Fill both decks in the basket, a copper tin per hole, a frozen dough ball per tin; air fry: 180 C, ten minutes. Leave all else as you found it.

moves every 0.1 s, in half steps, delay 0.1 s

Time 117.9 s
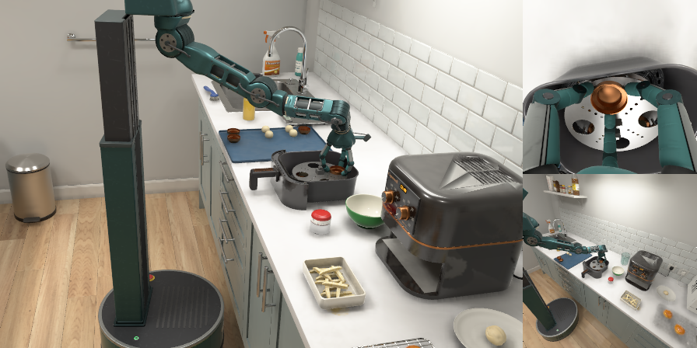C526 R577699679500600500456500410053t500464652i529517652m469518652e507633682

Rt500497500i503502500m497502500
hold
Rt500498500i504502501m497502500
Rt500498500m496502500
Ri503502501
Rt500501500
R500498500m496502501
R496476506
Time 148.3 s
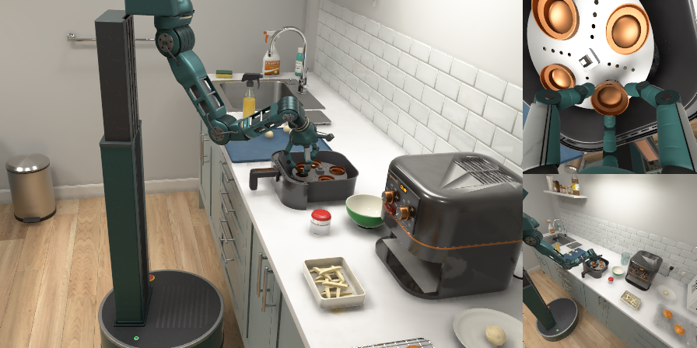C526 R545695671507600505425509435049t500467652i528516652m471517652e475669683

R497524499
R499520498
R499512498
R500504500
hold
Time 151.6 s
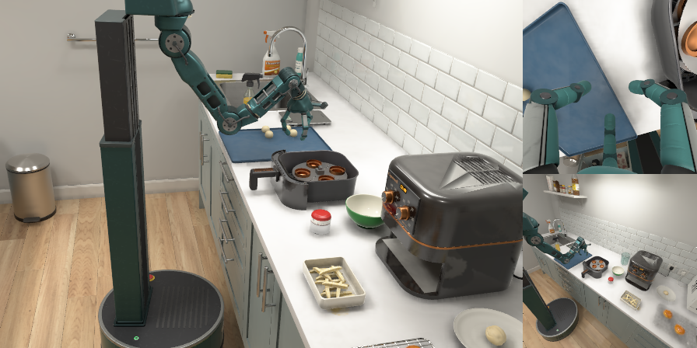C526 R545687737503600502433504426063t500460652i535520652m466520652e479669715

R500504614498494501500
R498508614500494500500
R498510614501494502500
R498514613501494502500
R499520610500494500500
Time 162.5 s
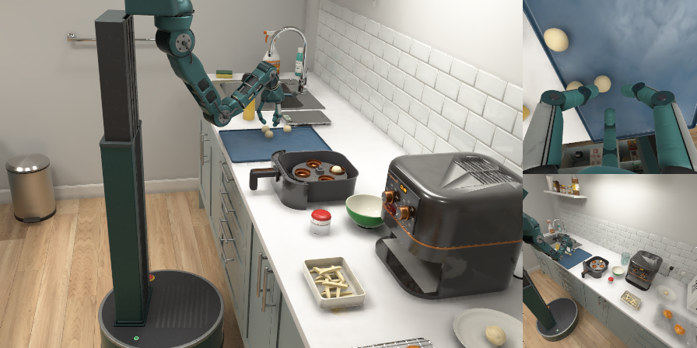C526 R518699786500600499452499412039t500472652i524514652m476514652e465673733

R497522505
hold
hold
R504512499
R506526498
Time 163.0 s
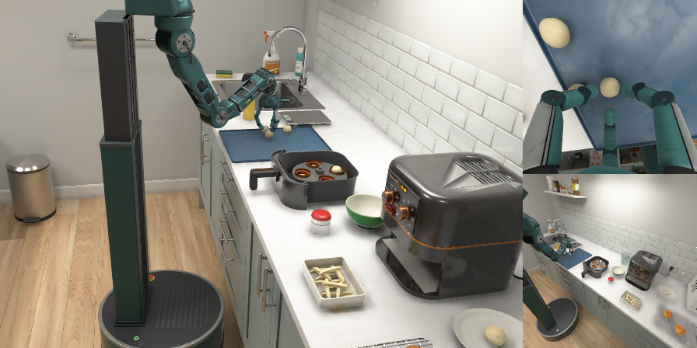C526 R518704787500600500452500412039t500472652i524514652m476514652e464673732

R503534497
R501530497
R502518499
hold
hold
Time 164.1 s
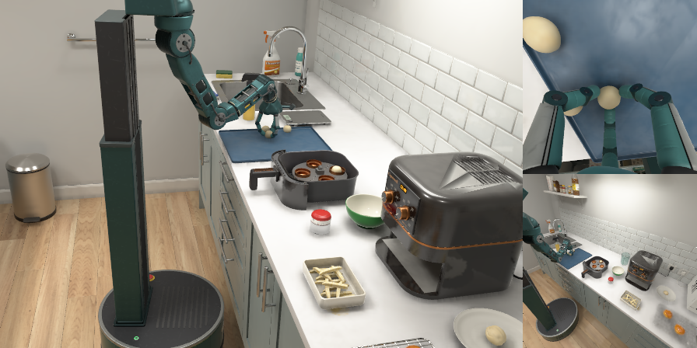C526 R519711787500600500452500412031t500475652i520511652m479512652e462674731

Rt500505498i493496497m507496497
Rt500504498i495497498
Rt500505499i494497498
Rt500506498i493496497m508495497
hold
R499484498i493496497
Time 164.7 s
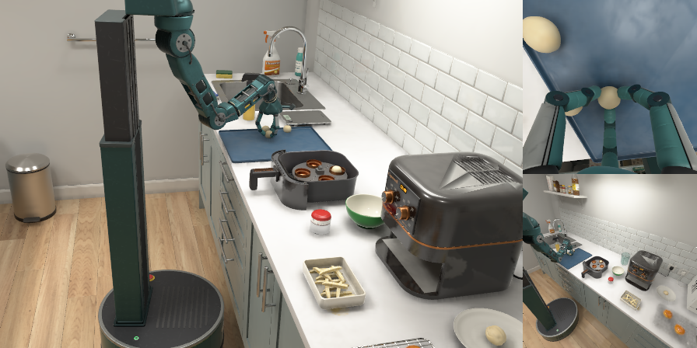C526 R519711787500600500452500412028t500477652i518511651m481511652e462674731

R501456496
R508430480m508495496
R519418456500498500500t500506497i492495496
R526424428t500507497m509495496
R533440409500498500500t500508496i490494495m510494495
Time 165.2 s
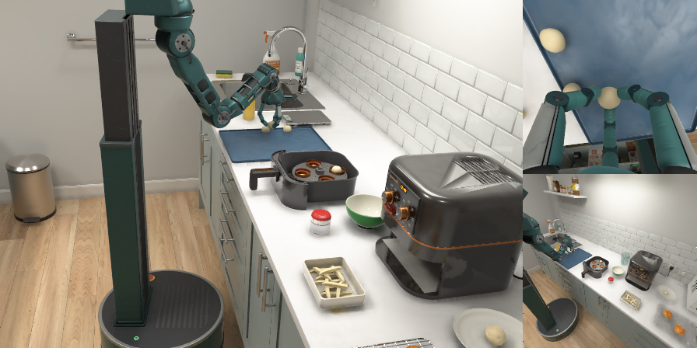C526 R522694778500600500453500412027t500477651i518510651m481511651e468672730

R538456399501498502500t500508497
R538468394499496503500m510494495
R540476394498496501500m510494495
R540482394m510494495
R540488392500498500500
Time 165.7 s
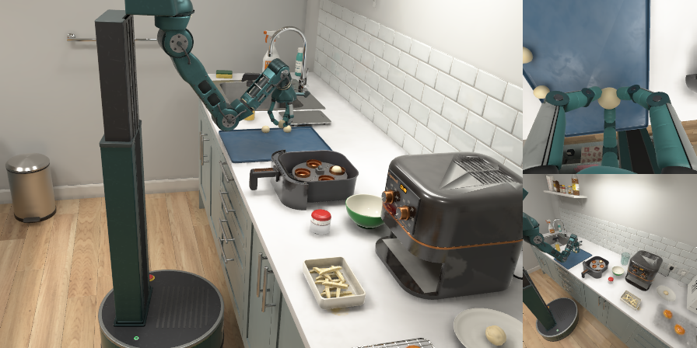C526 R532686750500600500455500411026t500478651i517510651m482511651e476671719

R540492392500496500500
R541494389498496501500
R541496389498496501500
R540500392
R540500394500498500500
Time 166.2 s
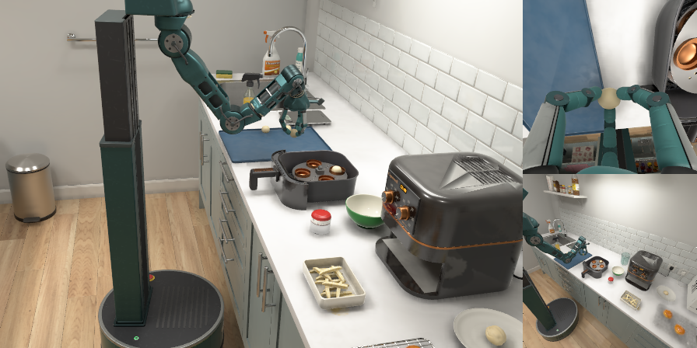C526 R542684721500600500458500409025t500478651i517510651m482510651e483667705

R540500392500498500500
R541498389497496499500
R541500389
R541500391500496500500
R540502392
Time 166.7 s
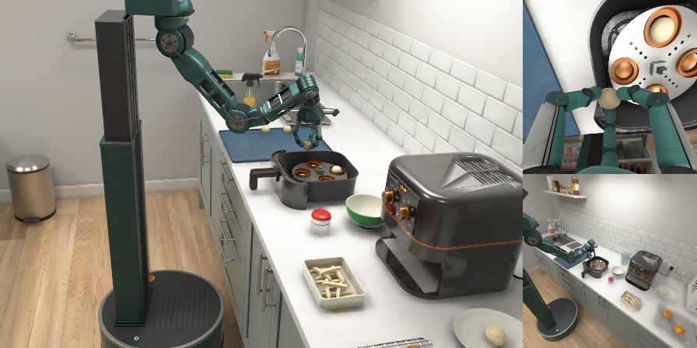C526 R553684692500600500461500408025t500478651i517510651m482510651e490659690

R540502392500498500500
R540508392497498499500
R540514394497496499500
R533524409
R524534435i491494496m509494496
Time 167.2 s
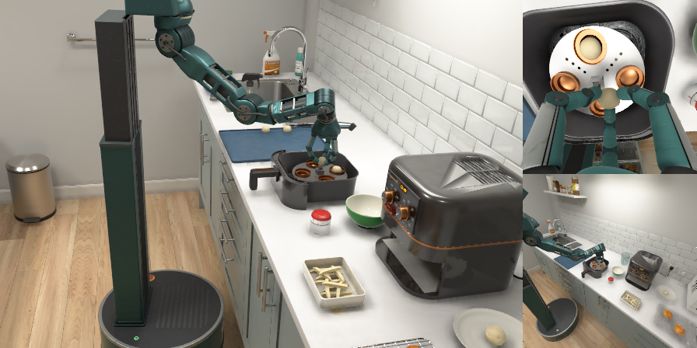C526 R563688664500600500463500407025t500478651i517510651m482510651e498643674

R513532464
R504516486
Ri491494496m509493496
Ri492494496m509493496
Ri492494496m509493496
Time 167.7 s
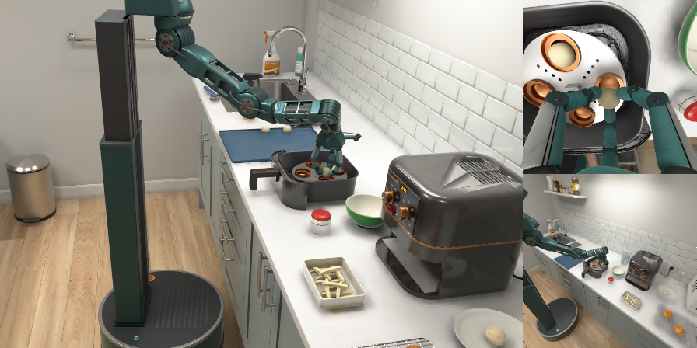C526 R565692659500600500463500407025t500478651i517510651m482510651e499639672

R502508499i492494496m508494496
R503518501t500507497i493494496m507494496
R503524501t500506497i493494496m507494496
R501524502i494494496m507494496
R500518500i494494496m507494496
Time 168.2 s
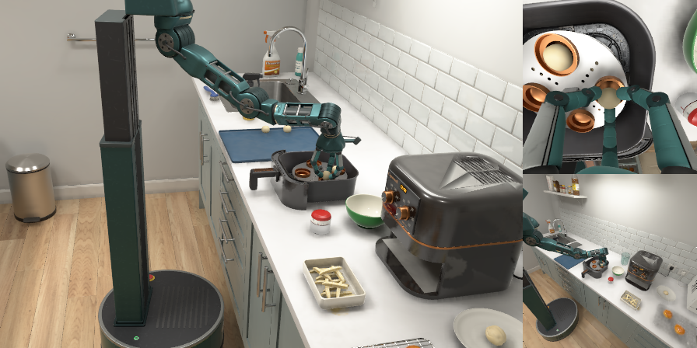C526 R565696659500600500463500407025t500478651i517510651m482510651e499639672

Rt500507497i492494496m508494496
Ri492493496m508493495
Ri492493496m508493496
Ri492493495m508493495
Rt500504499i496496498m504497498
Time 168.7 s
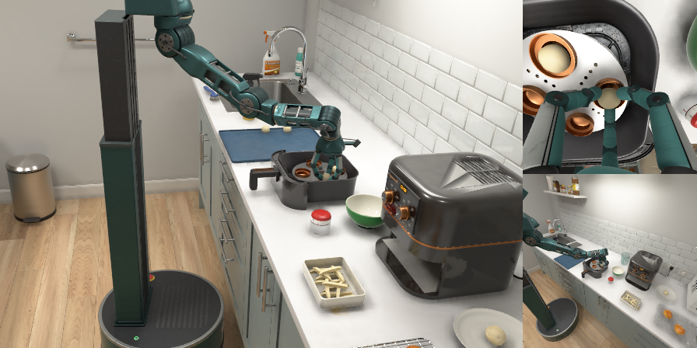C526 R565697659500600500463500407025t500478651i517510651m482510651e499639672

Rt500499500i500500501m500500501
Ri501501500m499500500
Rt500498500i502501500m499501500
Rt500498500m498501500
Rt500498500i502501500m498501500
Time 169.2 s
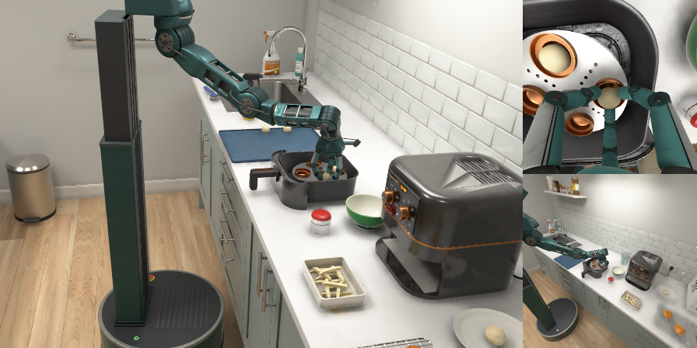C526 R565697659500600500463500407028t500476651i519511651m481511651e499639672

Rt500498500
Rt500497500m498501500
Ri502501500
Rt500497501m498501500
R500488506
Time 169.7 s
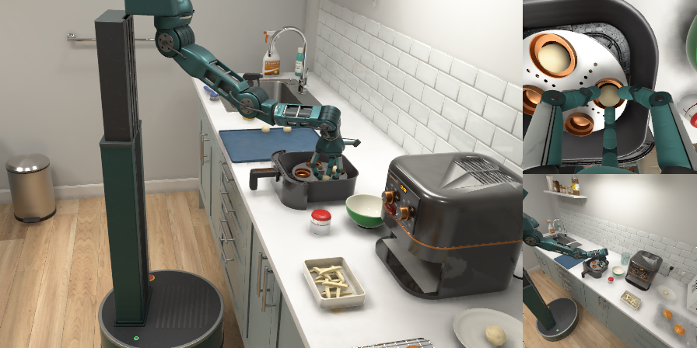C526 R565697659500600500463500407030t500475650i519511650m480511651e499639672

R499466517m498501501
R496454544i502501501m498501501
R486460578t500500501i503501501m498501501
R480474604t500499501m498501501
R479482613i502501501m498501501
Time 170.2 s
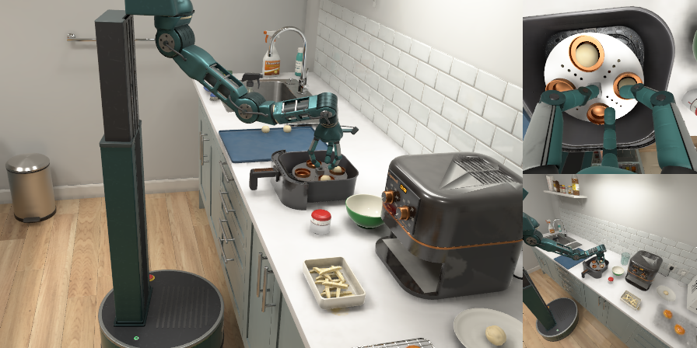C526 R563688674500600500463500407036t500473652i523513651m477513652e497649680

R481486614i502501501
R481492614
R481494612
R481496612
R481496612
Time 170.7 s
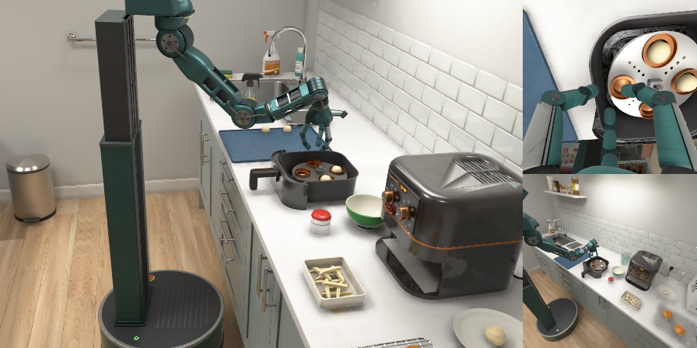C526 R558686704500600499463499407039t500472652i524514652m476514652e493658696

R481496614
R481498614
R481500614
R481500612
R481500612
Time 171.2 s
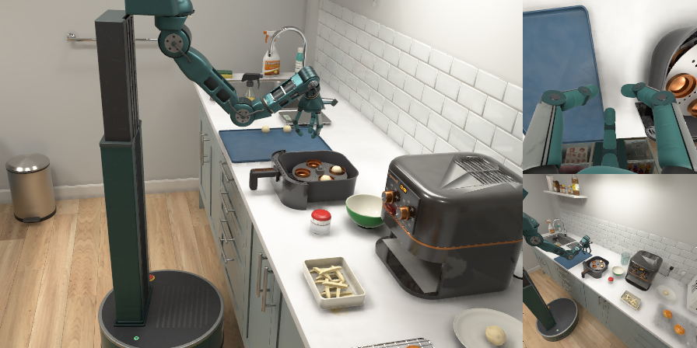C526 R553685734500600499463499407039t500472652i524514652m476514652e490661711

R481502612
R481504614
R481504614
R481506612
R481510612
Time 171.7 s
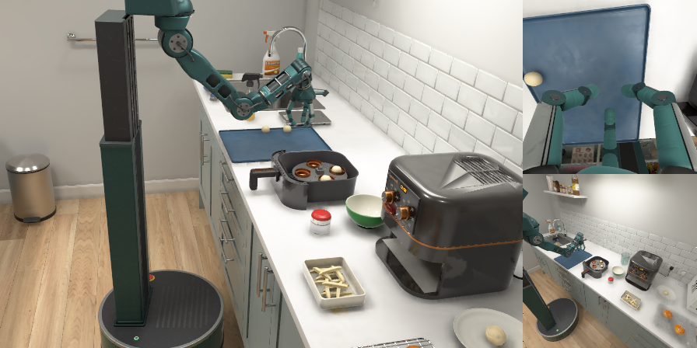C526 R548687764500600499463499407039t500472652i524514652m476514652e487660727

R481514612
R483518611
R482524609
R481532606
R481546599
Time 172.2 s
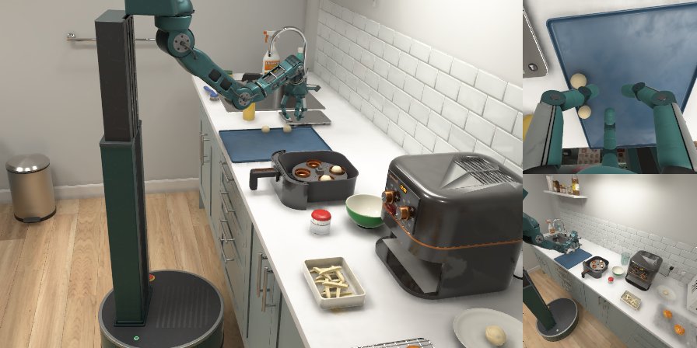C526 R543692794499600499463499407039t500472652i524514652m476514652e485655742

R487554580
R493556549
R497544522
R500522506
hold
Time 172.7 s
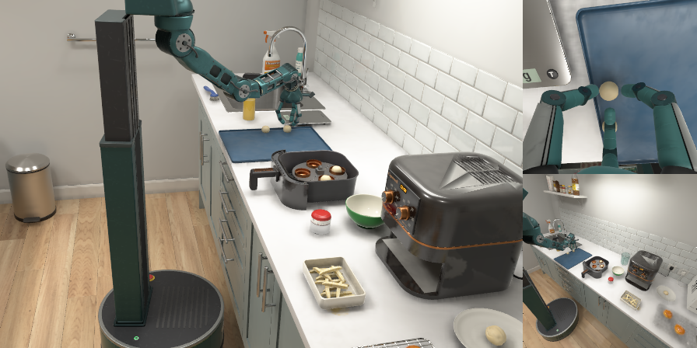C526 R541704806500600499463499407039t500472652i524514652m476514652e484651748

hold
hold
R493514498
R489526498
R491534499
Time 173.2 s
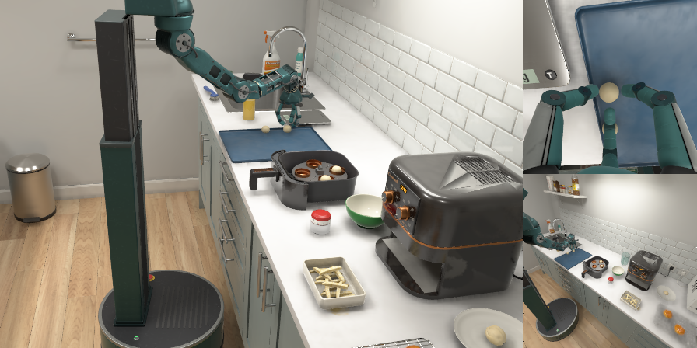C526 R540707806500600500463500407039t500472652i524514652m476514652e483653747

R497530499
R500518500
R500506500
R500500500
hold
Rt500502500i498499500m502499500
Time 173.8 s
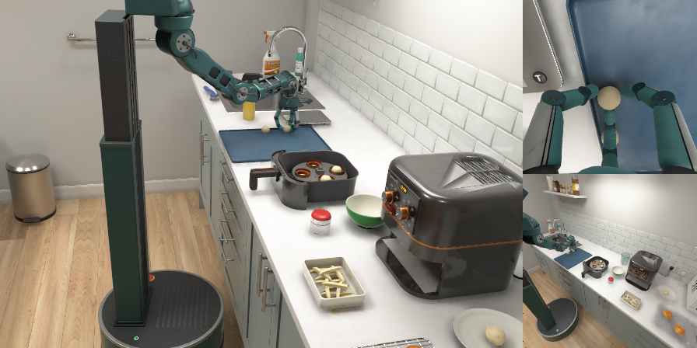C526 R539711806500600500463500407039t500472652i524514652m476514652e482654747

Rt500504500i496498500m504498500
hold
Rt500501500i498499499m502499499
Rt500504498i494497497m507496497
Rt500505498i493496497m508495496
Ri495497498m506497497
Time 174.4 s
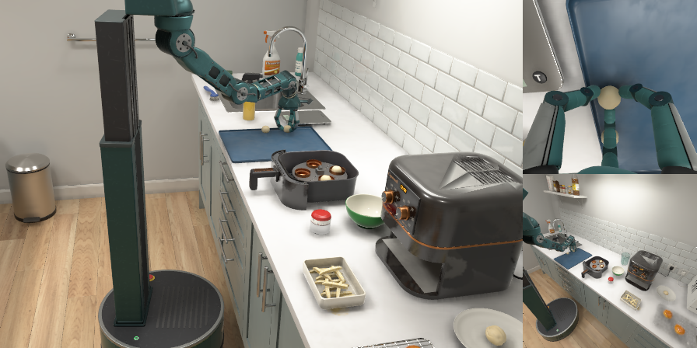C526 R539711806500600500463500407031t500475652i520512651m479512652e482654747

Ri495497498m506496497
Rt500506498i493496497m507496497
hold
R500494500
R499470498
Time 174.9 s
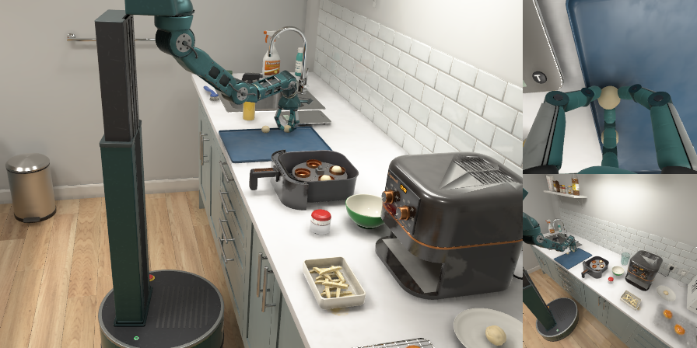C526 R539710806500600500463500407028t500477651i519511651m481511651e482654747

R502442493
R504422473
R507412451500502500500
R511420427500504500500
R514436409499504503500t500506497i492495496m509495496
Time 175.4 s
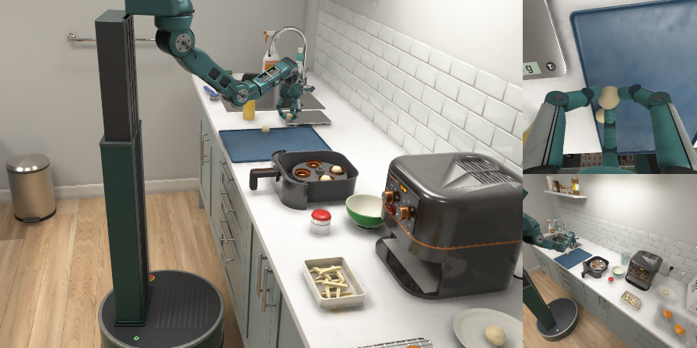C526 R541691796501600501462501407027t500477651i519511651m481511651e483655743

R516454397499506503500t500507497i491494496m510494496
R519466392t500508497i490494496
R517478389498506501500m510494495
R517482387498506501500m510494495
R517488387499506503500i491494495
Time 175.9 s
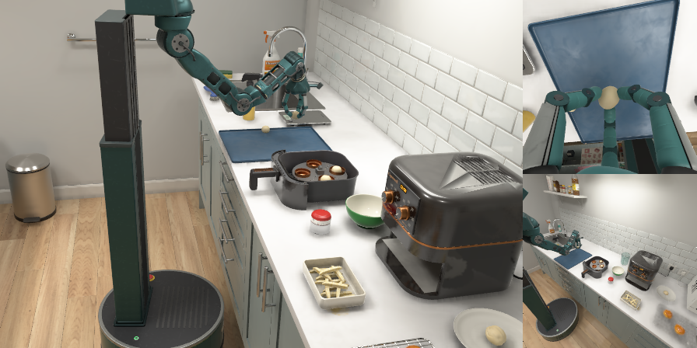C526 R545682768500600500457500410026t500478651i518510651m482511651e486660729

R519492386500506500500i491494495
R517498387500506500500
R517500389498504501500t500505498i493495497m508495497
R517502389498504501500t500504499i495496498m505496498
R517502389498506501500i495496498m505496498
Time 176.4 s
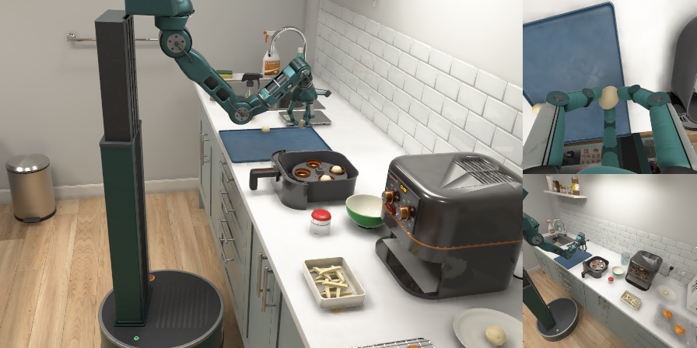C526 R550681738501600500453501412026t500478651i518510651m482511651e488662714

R519504386499506503500t500504498i495496497m506496497
R519506386500506500500t500504498i496496497m505496497
R517510389500506500500t500503498i496496498m504496498
R517514389500506500500t500504499i496496498m505496498
R518520391498506501500i495496498m505496498
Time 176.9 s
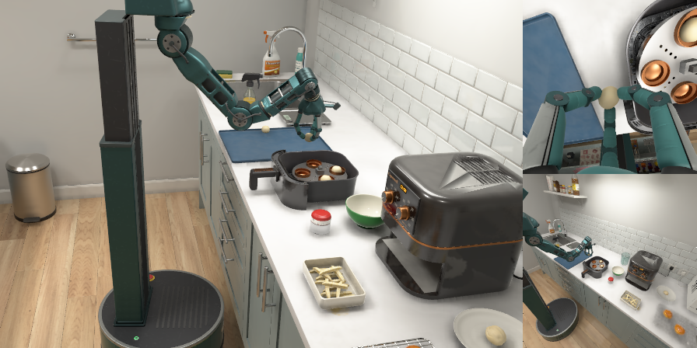C526 R554683711500600501449500414027t500477651i518511651m482511651e489662702

R516528397498506501500t500505498i495495497m505496497
R512536422i495495497m506496497
R507538451499502498500i495495497m506495497
R503526478t500506498i493494497m507494497
Ri493494497m507494497
